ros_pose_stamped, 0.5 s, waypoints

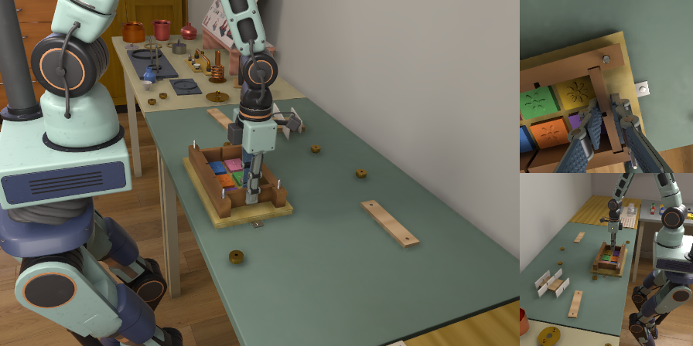R 345 -98 48, -1 0 -100, 0 -100 0, 16. Base. Camera 39 -813 564, 36 78 -51, 92 -38 6
pose: {position: {x: 0.3450, y: -0.0977, z: 0.0476}, orientation: {x: -1.000, y: 0.001, z: 0.004, w: 0.001}}
gripper: {position: 0.0163}
base: {forward: 0.0000, left: 0.0000, turn_left: 0.000}

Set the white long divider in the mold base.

pose: {position: {x: 0.3449, y: -0.0977, z: 0.0582}, orientation: {x: -1.000, y: 0.001, z: 0.003, w: 0.000}}
gripper: {position: 0.0236}
